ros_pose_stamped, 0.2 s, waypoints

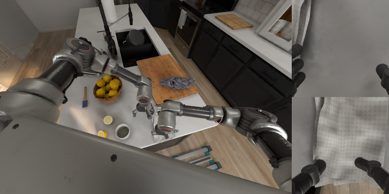R 330 -25 39, 9 1 -100, 51 -86 4, 41, tips 0 -30 145, 23 101 130, 0 29 147, -23 98 133. L 429 121 39, 3 6 -100, -55 83 4, 106, tips 0 63 145, 23 -61 147, 0 -61 147, -23 -61 147. Base. Head 15 56. Camera 119 18 723, 54 14 -83, 26 -97 0
right_pose: {position: {x: 0.3299, y: -0.0248, z: 0.0386}, orientation: {x: 0.964, y: 0.263, z: 0.045, w: 0.009}}
right_gripper: {position: 0.0414}
right_thumb: {thumb_x: 0.0000, thumb_y: -0.0304, thumb_z: 0.1452}
right_index: {index_x: 0.0230, index_y: 0.1013, index_z: 0.1305}
right_middle: {middle_x: 0.0000, middle_y: 0.0286, middle_z: 0.1467}
right_ring: {ring_x: -0.0230, ring_y: 0.0982, ring_z: 0.1330}
left_pose: {position: {x: 0.4289, y: 0.1212, z: 0.0390}, orientation: {x: -0.288, y: 0.957, z: 0.026, w: 0.021}}
left_gripper: {position: 0.1065}
left_thumb: {thumb_x: 0.0000, thumb_y: 0.0628, thumb_z: 0.1453}
left_index: {index_x: 0.0230, index_y: -0.0609, index_z: 0.1468}
left_middle: {middle_x: 0.0000, middle_y: -0.0614, middle_z: 0.1467}
left_ring: {ring_x: -0.0230, ring_y: -0.0606, ring_z: 0.1467}
base: {forward: 0.0000, left: 0.0000, turn_left: 0.000}
head: {pan: 0.260, tilt: 0.979}

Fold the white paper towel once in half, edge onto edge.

right_pose: {position: {x: 0.3240, y: -0.0224, z: 0.0296}, orientation: {x: 0.965, y: 0.259, z: 0.041, w: 0.014}}
right_gripper: {position: 0.0415}
right_thumb: {thumb_x: 0.0000, thumb_y: -0.0301, thumb_z: 0.1452}
right_index: {index_x: 0.0230, index_y: 0.1030, index_z: 0.1294}
right_middle: {middle_x: 0.0000, middle_y: 0.0289, middle_z: 0.1467}
right_ring: {ring_x: -0.0230, ring_y: 0.1027, ring_z: 0.1287}
left_pose: {position: {x: 0.4279, y: 0.1209, z: 0.0290}, orientation: {x: -0.288, y: 0.957, z: 0.026, w: 0.022}}
left_gripper: {position: 0.1060}
left_thumb: {thumb_x: 0.0000, thumb_y: 0.0632, thumb_z: 0.1454}
left_index: {index_x: 0.0230, index_y: -0.0608, index_z: 0.1469}
left_middle: {middle_x: 0.0000, middle_y: -0.0608, middle_z: 0.1467}
left_ring: {ring_x: -0.0230, ring_y: -0.0609, ring_z: 0.1466}
base: {forward: 0.0001, left: 0.0000, turn_left: 0.000}
